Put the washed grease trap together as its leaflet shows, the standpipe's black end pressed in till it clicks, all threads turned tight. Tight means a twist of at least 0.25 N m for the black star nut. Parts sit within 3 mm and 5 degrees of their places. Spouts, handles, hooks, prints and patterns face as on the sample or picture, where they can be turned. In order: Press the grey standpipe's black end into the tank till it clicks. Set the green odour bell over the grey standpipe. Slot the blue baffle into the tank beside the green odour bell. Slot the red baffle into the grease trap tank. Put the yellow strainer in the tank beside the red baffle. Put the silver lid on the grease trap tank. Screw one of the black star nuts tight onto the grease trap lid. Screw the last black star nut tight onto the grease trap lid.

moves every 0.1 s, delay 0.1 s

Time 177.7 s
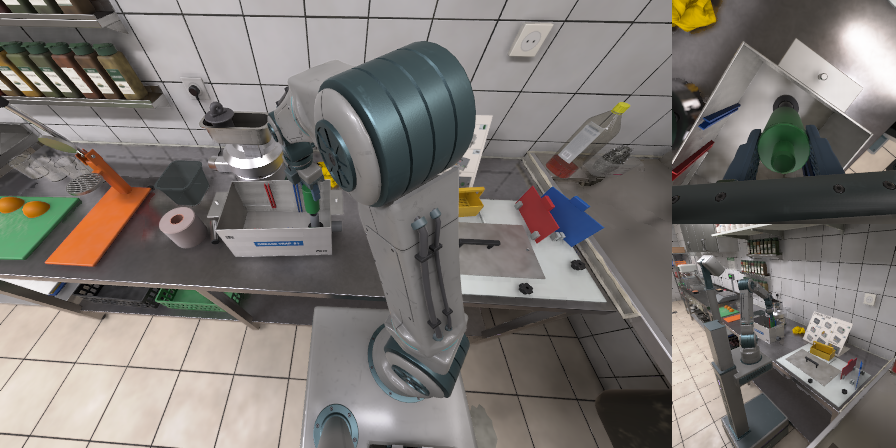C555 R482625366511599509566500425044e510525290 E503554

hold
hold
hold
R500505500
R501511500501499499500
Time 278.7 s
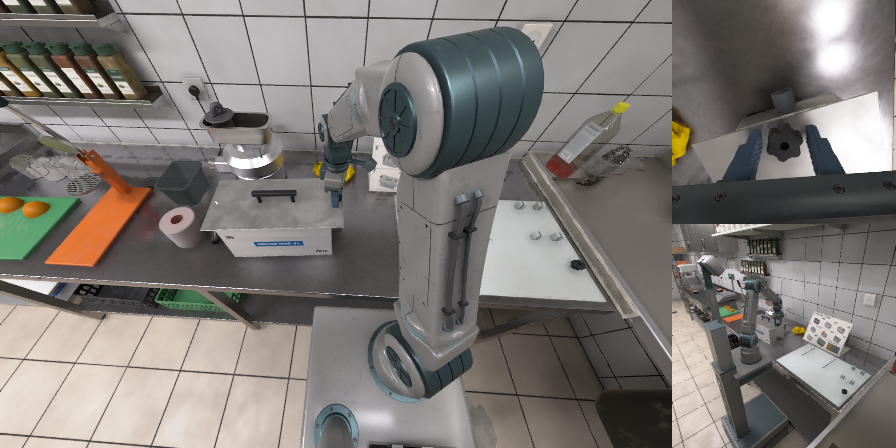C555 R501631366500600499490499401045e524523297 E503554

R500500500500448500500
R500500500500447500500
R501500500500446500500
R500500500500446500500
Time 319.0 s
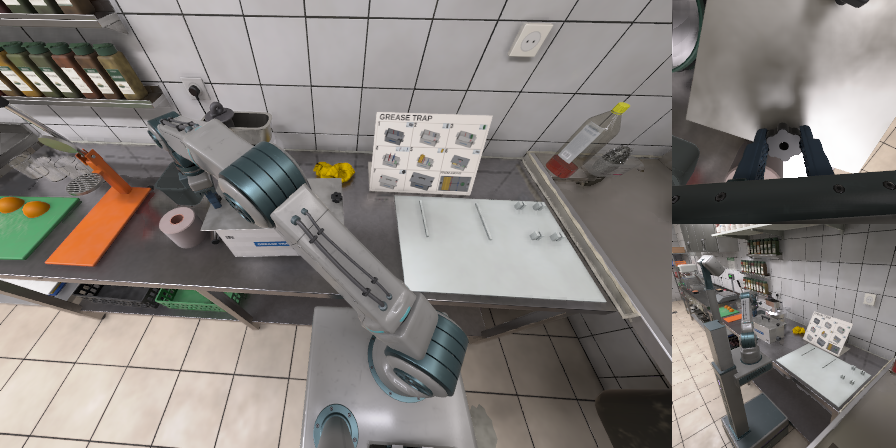C555 R409631363500600499537499407032e475557307 E503554

R501500500500544500500
R501500500500534500500
R501500500500519500500
R501500500500507500500
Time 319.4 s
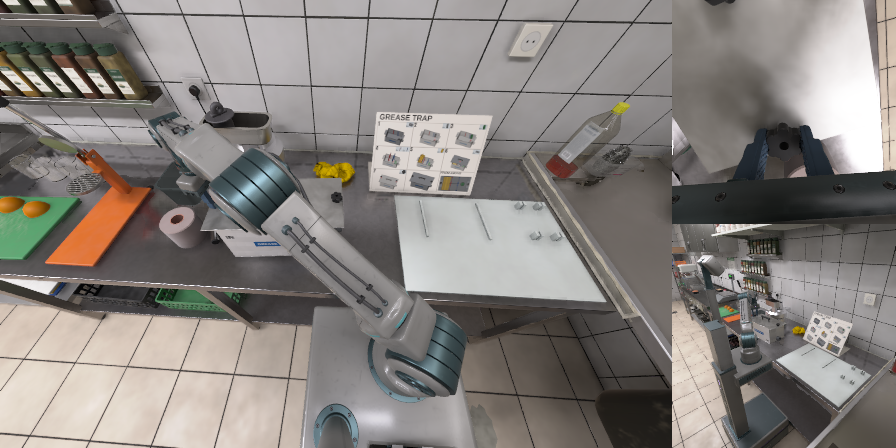C555 R409631363500600499473499404032e473557304 E503554

hold
hold
R501500500500499500513
hold
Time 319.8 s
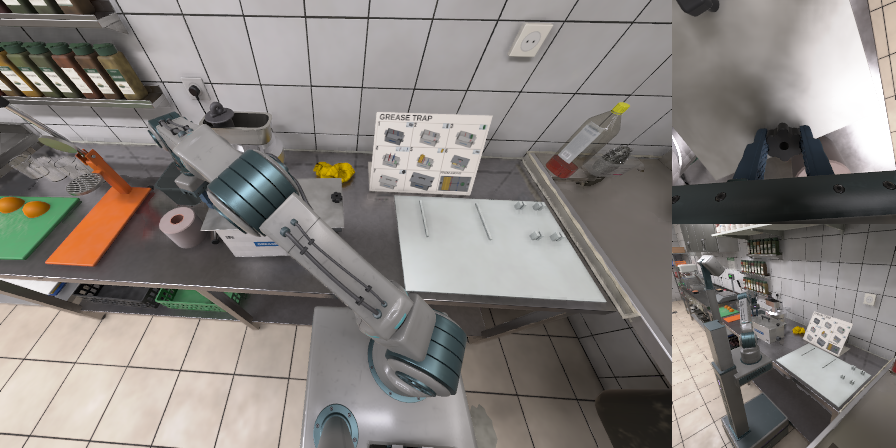C555 R409631363500600499467499406032e473557304 E503554

hold
hold
R500499500500498500500
R500499500500487500500
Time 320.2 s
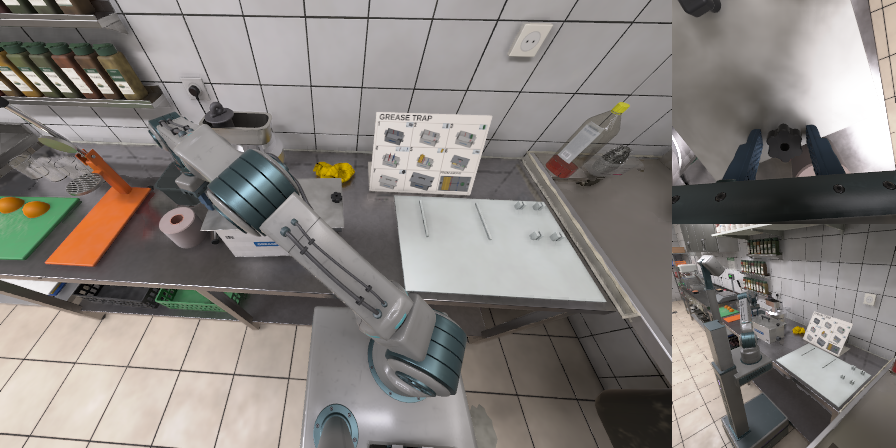C555 R409631363500600499468499405045e473557304 E503554

R500500500500473500500
R500500500500460500500
R500500499500452500500
R500500500500448500500
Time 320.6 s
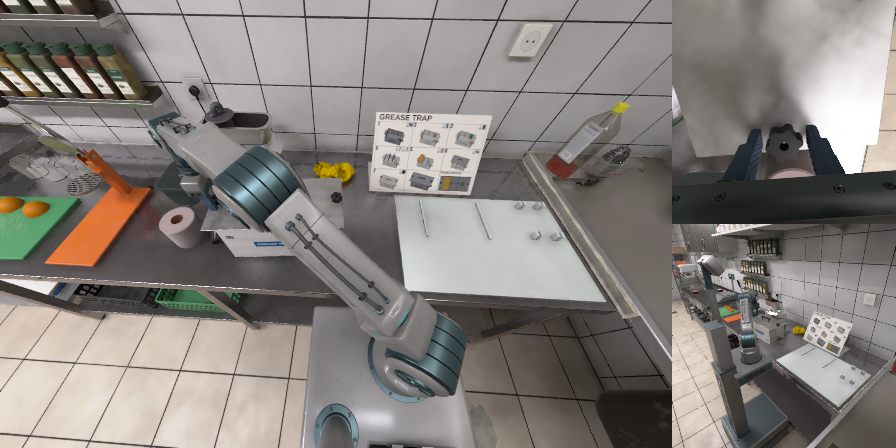C555 R409631363500600499513499401045e474557305 E503554

R501500500500447500500
R501500500500447500500
R500499499500447500500
R500499500500447500500
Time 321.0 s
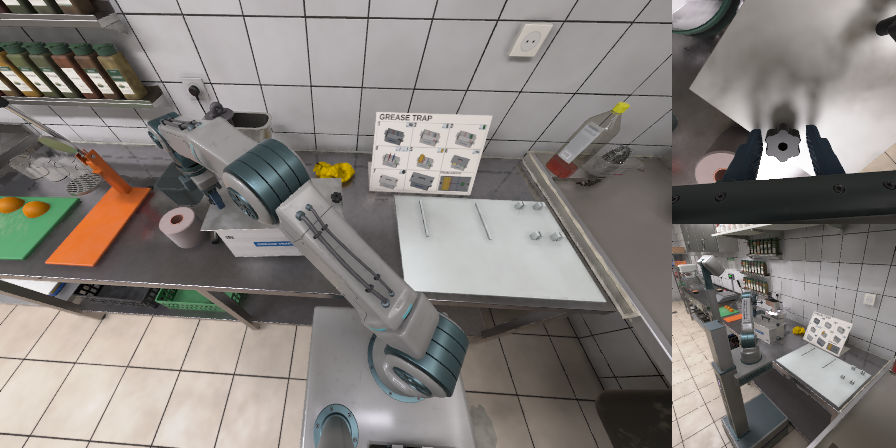C555 R409631363501600499579499439045e476556309 E503554

R500500500500446500500
R501500500500446500500
R501500500500447500500
R500500500500447500500
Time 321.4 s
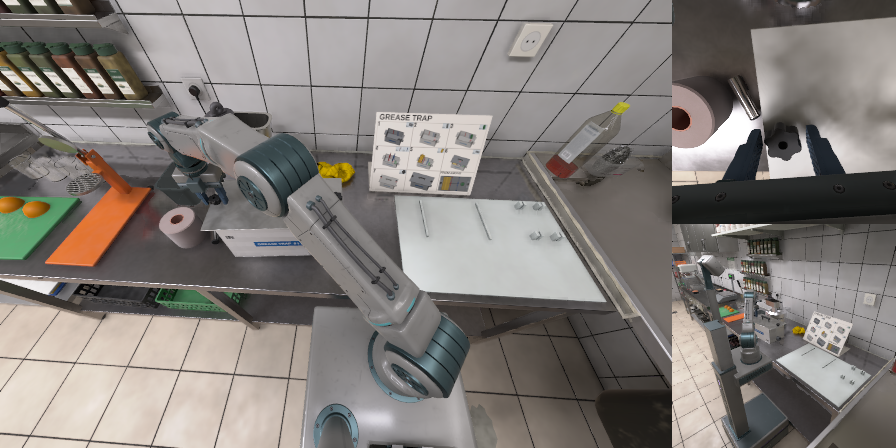C555 R409631363500600500599500514045e479556312 E503554

R500500500500447499500
R500500500500447499500
R500500500500447500500
R501500500500447500500
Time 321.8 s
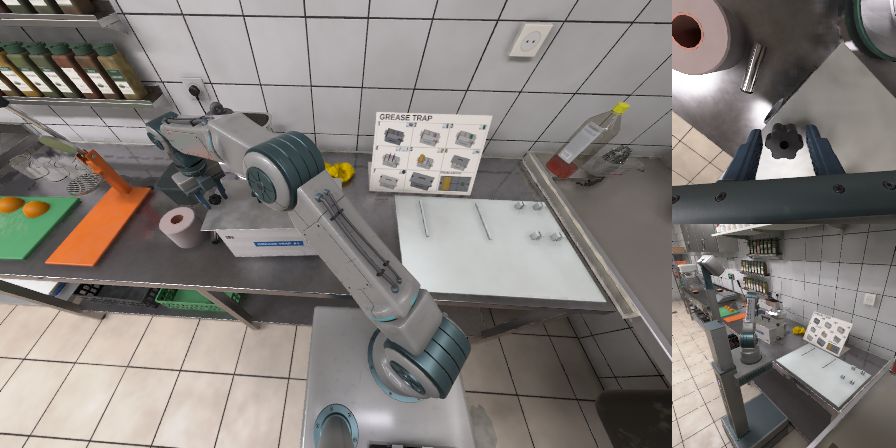C555 R409631363501600500559500580045e481557315 E503554

R501500500500447500500
R500500500500447500500
R500500500500446500500
R500500500500446500500
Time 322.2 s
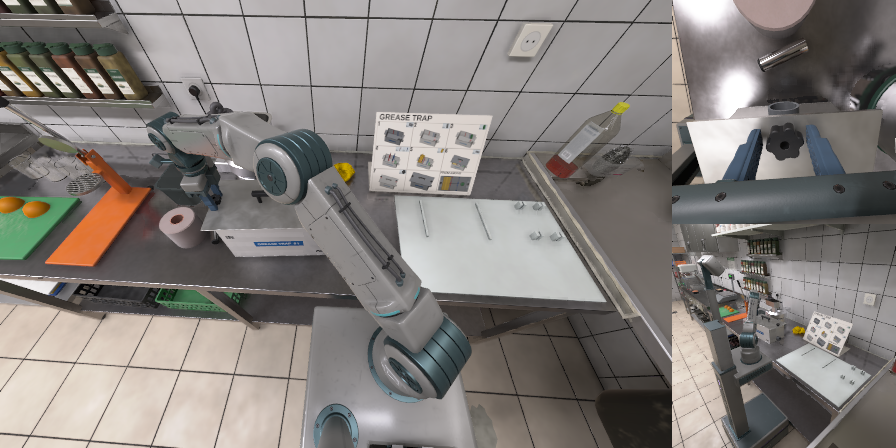C555 R409631363500600500485500599045e484558319 E503554

R500500500500447500500
R500500500500447500500e507505511
R500500500500447500500
R501500501500447500500
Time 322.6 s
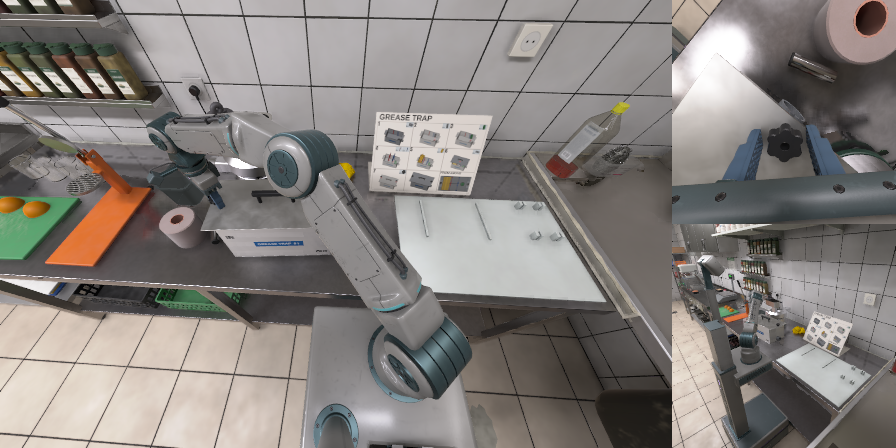C555 R409632363500600500419500558045e487559323 E503554

R500499500500448500500
R500500499500456500500
R500500500500466500500
R500500500500481500500
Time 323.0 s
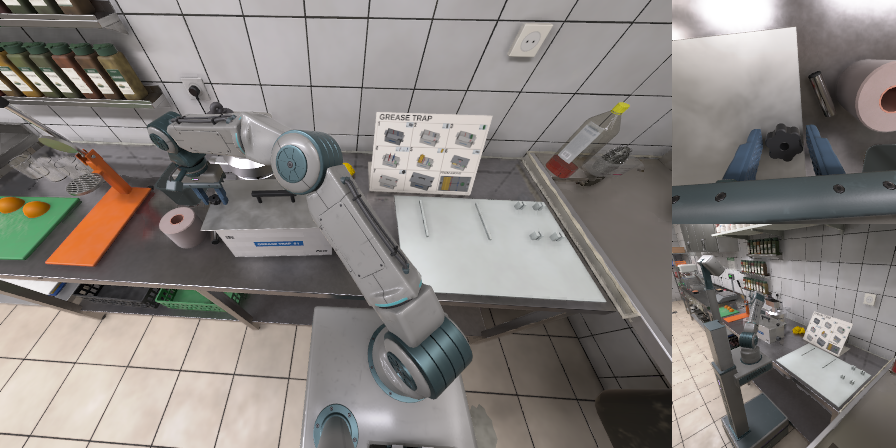C555 R409632363500600499400500492045e489561326 E503554

R500499500500493500500
hold
R501500500500500500484
hold
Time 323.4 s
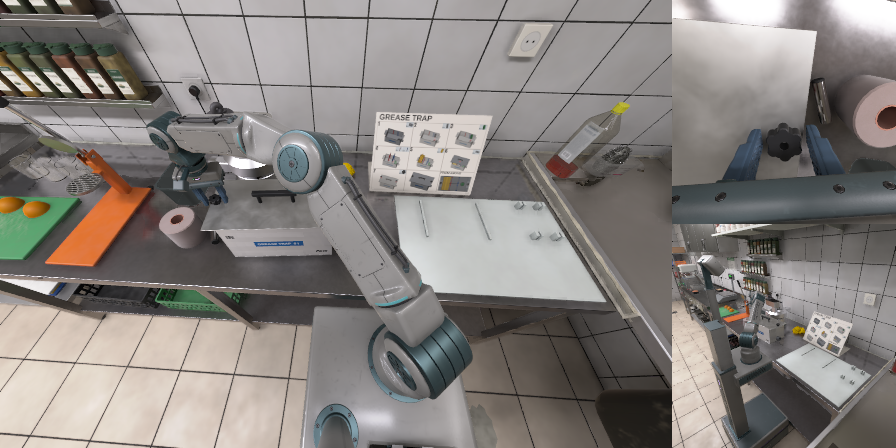C555 R409631363500600499402500480045e489562327 E503554

R500500500
hold
R500500500501503500500
R501500500500514500500
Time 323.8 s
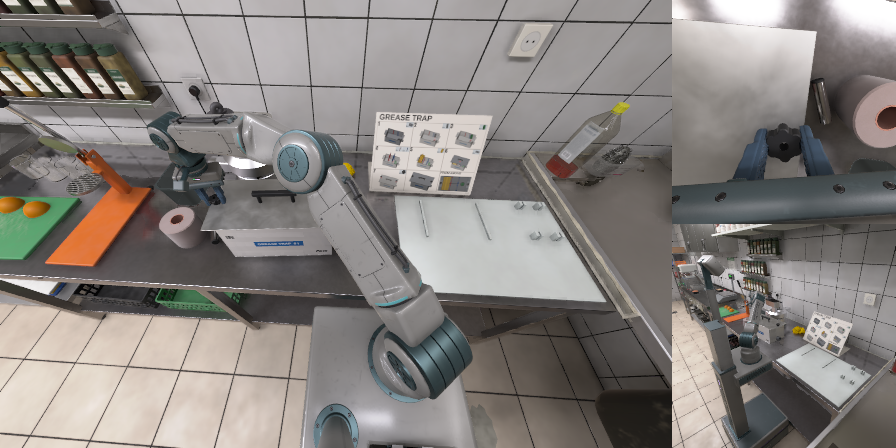C555 R409631363500600499402500481032e489562327 E503554

R501500500500526500500
R501500500500539500500
R501500500500549500500
R501500500500553500500
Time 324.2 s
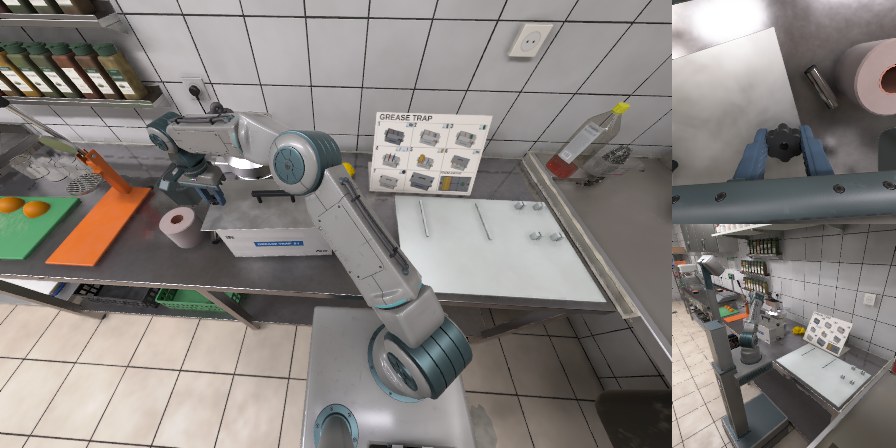C555 R409632363500600500403500525032e488561325 E503554

R501500500500553500500
R501500500500553500500
R501500500500553500500
R501500500500553500500
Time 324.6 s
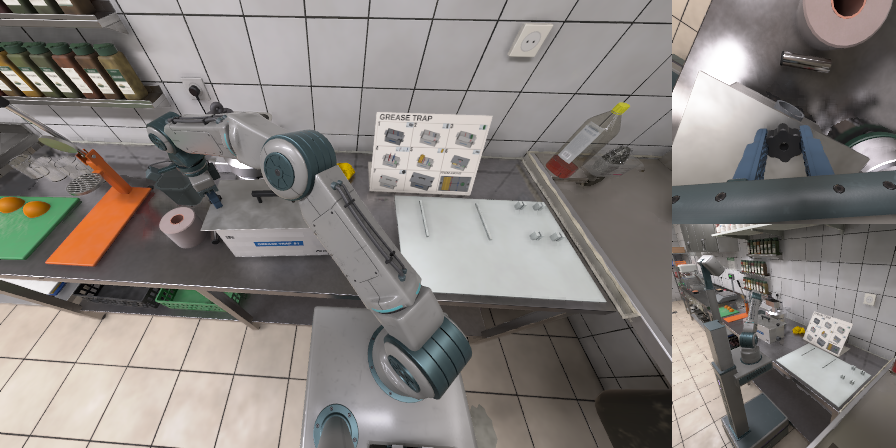C555 R409632363500600500450501586032e486559322 E503554

R501500500500553500500
R501500500500553500500
R502500500500553500500
R502500500500554500500
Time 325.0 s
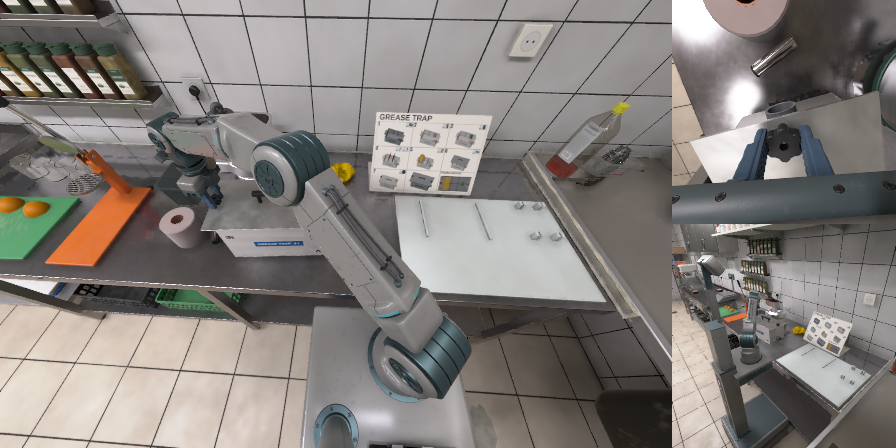C555 R409632363501600499525500597032e483558318 E503554

R502500499500554500500
R502500499500553500500
R501500499500553500500
R501500499500553500500
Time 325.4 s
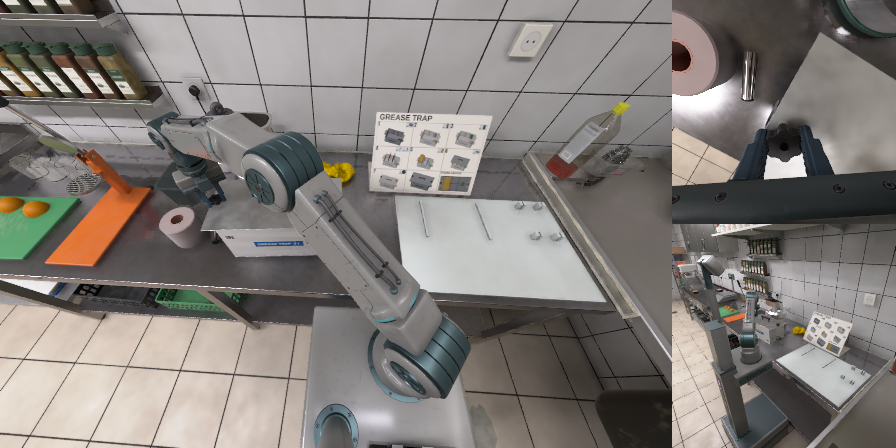C555 R409632363501600499587500550032e481557315 E503554

R501500499500553500500
R501500499500553500500
R501500499500553500500
R501500499500553500500
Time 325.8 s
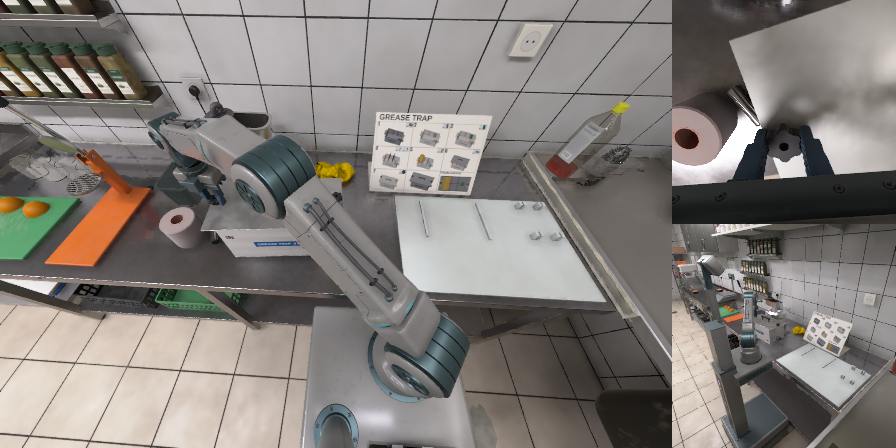C555 R409632363501600499597499474032e478557311 E503554

R501500499500553500500
R501500499500554500500
R501500499500554500500
R501500499500553500500
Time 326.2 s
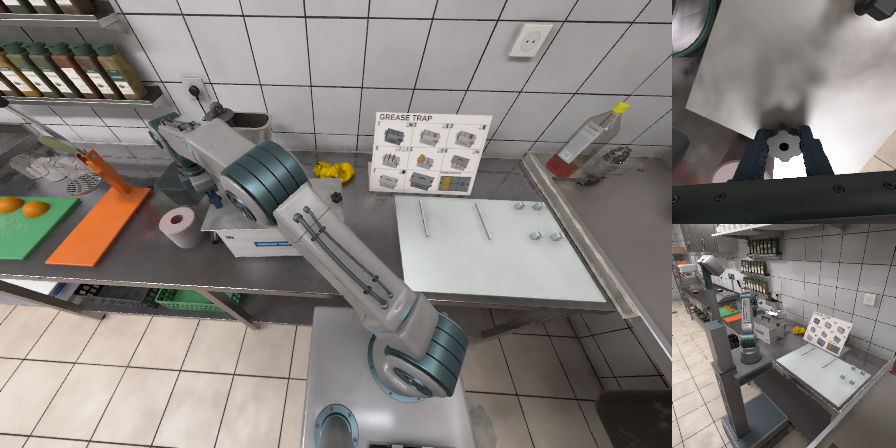C555 R409632363500600499549499413032e476557308 E503554

R501500500500551500500
R501500500500544500500
R500500500500534500500
R500500500500520500500
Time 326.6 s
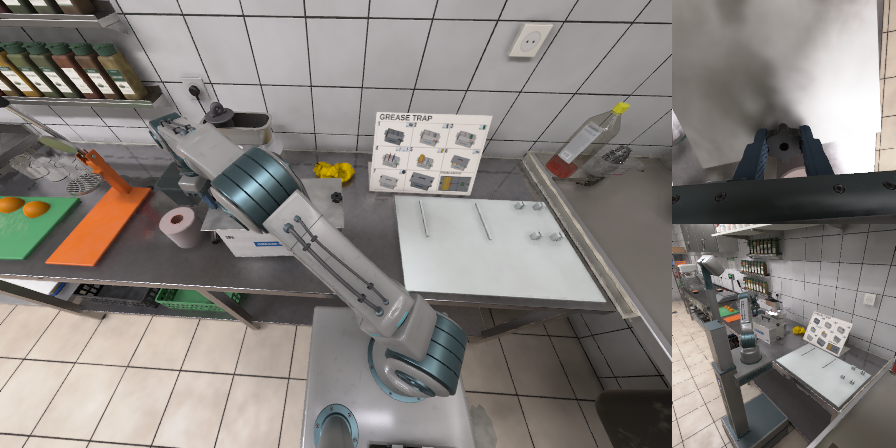C555 R409632363500600499482499402032e473557305 E503554

hold
hold
hold
R500500500500500500513
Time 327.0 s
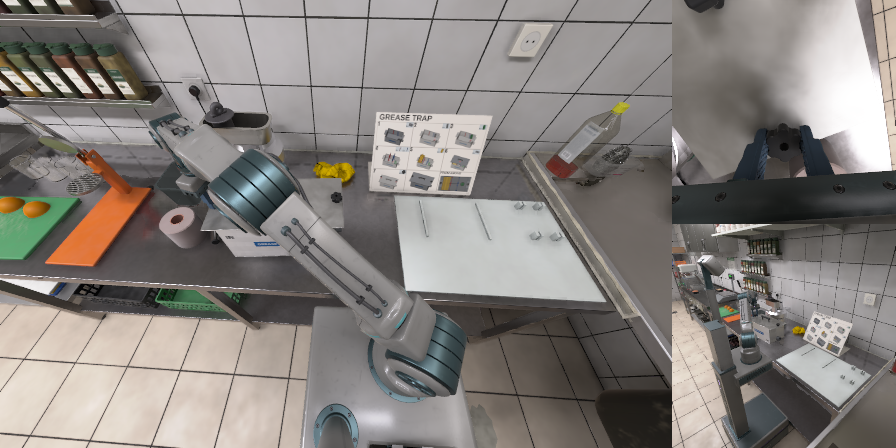C555 R409632363500600499471499404032e473557304 E503554

hold
hold
hold
R501499500500493500500
R501499500500481500500
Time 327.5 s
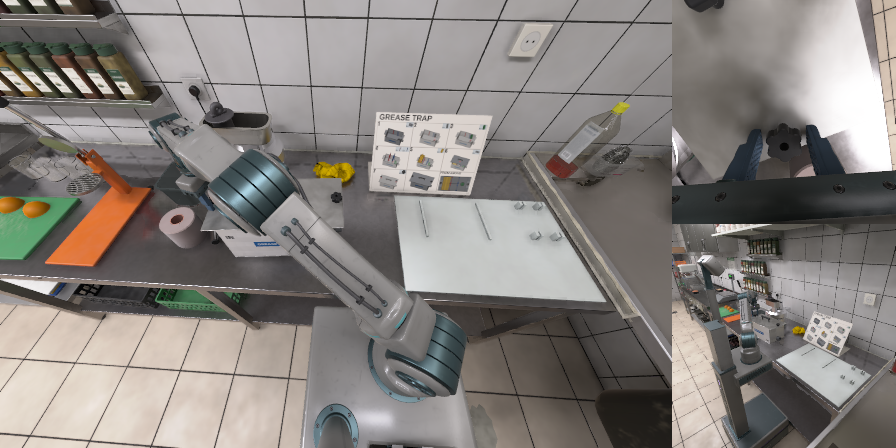C555 R409632363500600499471499404045e473557304 E503554

R500500500500468500500
R500500500500456500500
R500500500500450500500
R501499500500449500500
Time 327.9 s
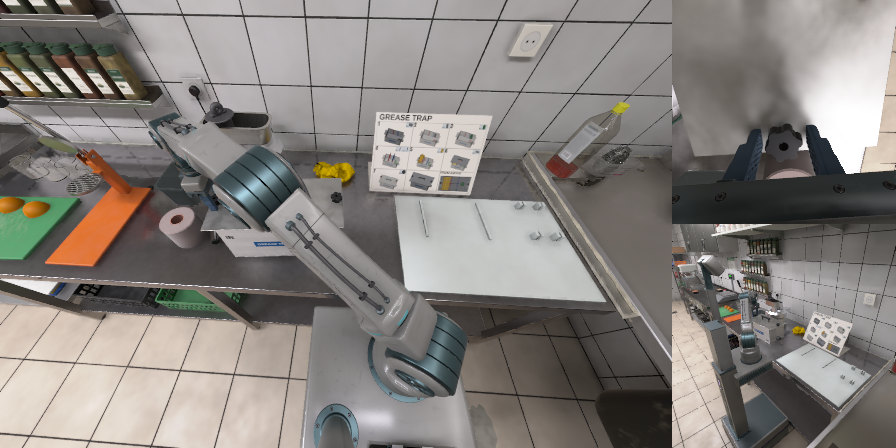C555 R409632363500600499515499401045e474557306 E503554

R500500500500449500500
R500500499500449500500
R500500500500449500500
R501500500500448500500
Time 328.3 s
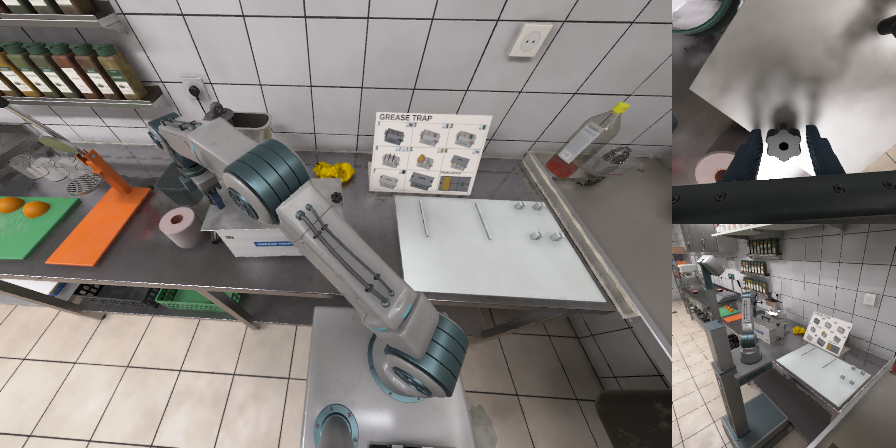C555 R409632363500600499579499439045e477557309 E503554

R501500500500448500500
R500500499500449500500
R500499500500449500500
R500500500500449499500
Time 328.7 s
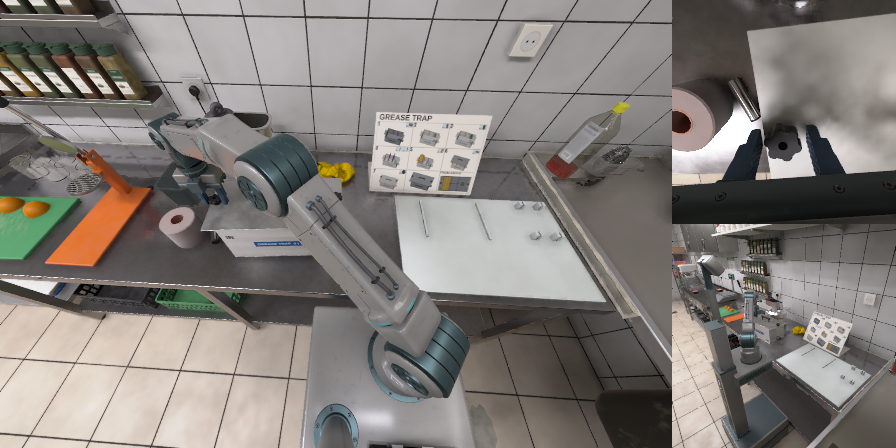C555 R409632363500600500599500511045e479556312 E503554

R500500500500449499500
R500500500500449500500
R501500500500453500500
R501500500500461500500
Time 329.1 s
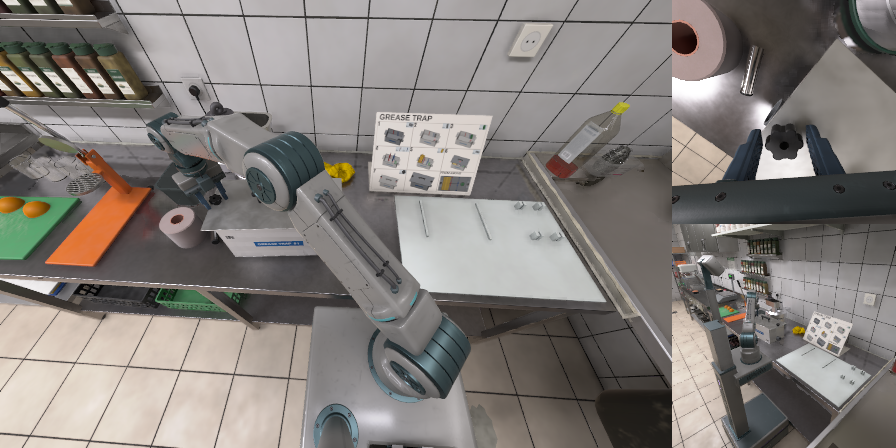C555 R409632363501600500564500577045e482557316 E503554

R500500500500474500500
R500500500500488500500
hold
hold
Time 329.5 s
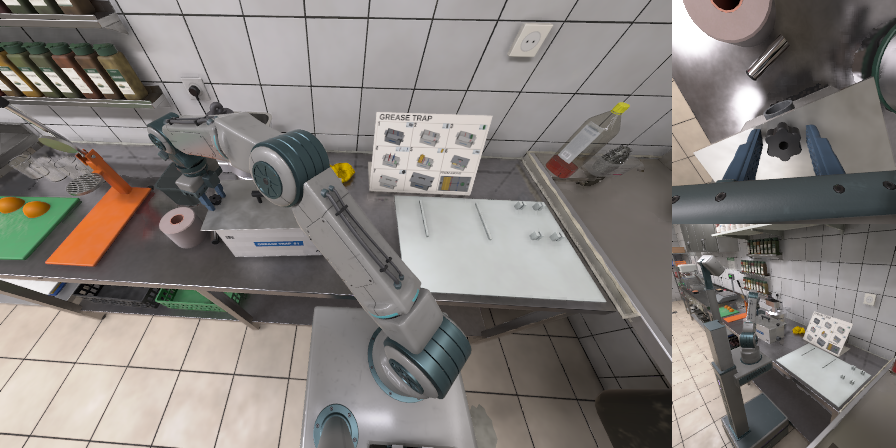C555 R409632363501600500529500596045e483557317 E503554

R500500500500501500484
hold
hold
hold
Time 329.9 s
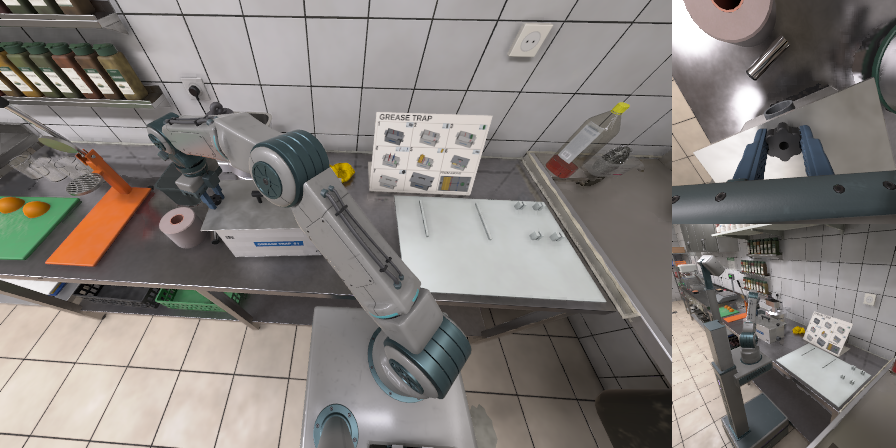C555 R409632363501600500529500596032e483557317 E503554

R500500500500506500500
R500500500500518500500
R500500500500531500500
R500500500500541500500
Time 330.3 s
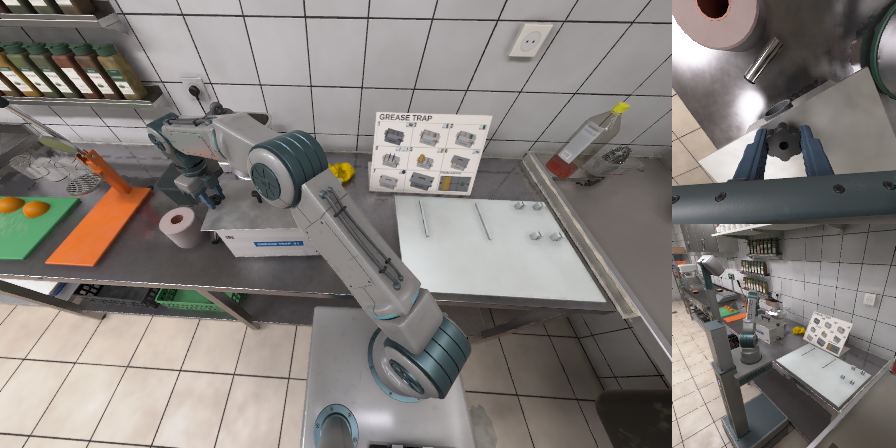C555 R409632363501600500546500589032e482557317 E503554

R500500500500546500500
R500500500500548501500
R501500500500549501500
R501500500500549500500
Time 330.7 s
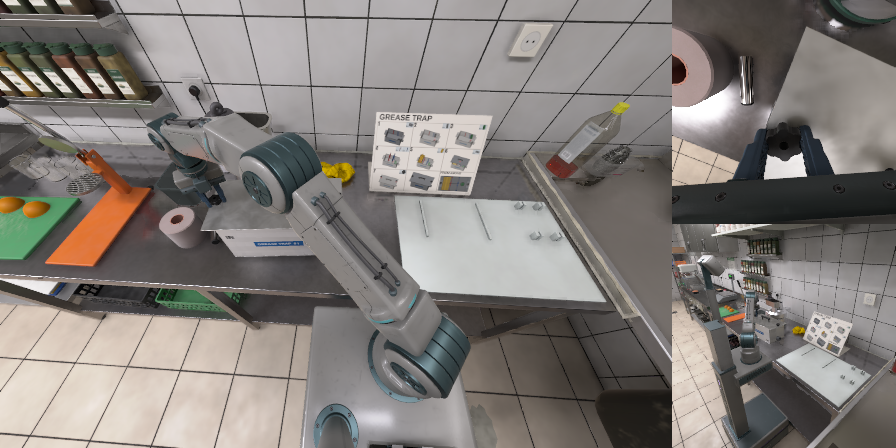C555 R409632363501600500592499540032e480557314 E503554

R501500500500549500500
R501500500500549500500
R501500500500542500500
R501500500500530500500
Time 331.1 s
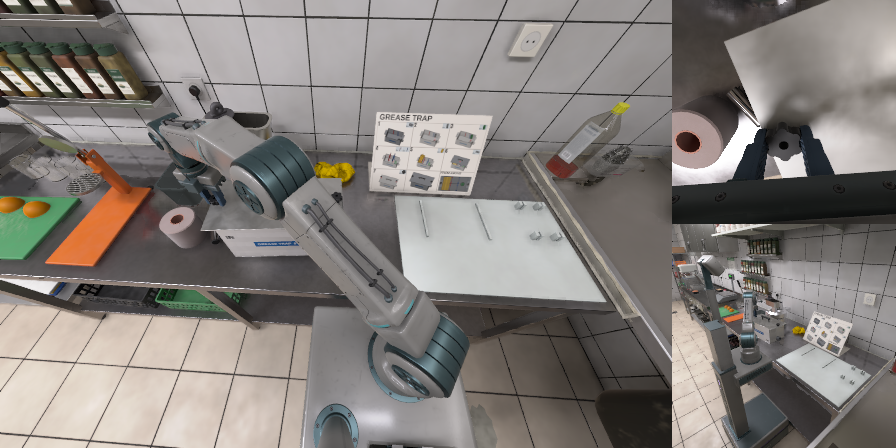C555 R409632363501600499596499472033e478557311 E503554

R501500501500517500500
R501500500500508500500
hold
hold
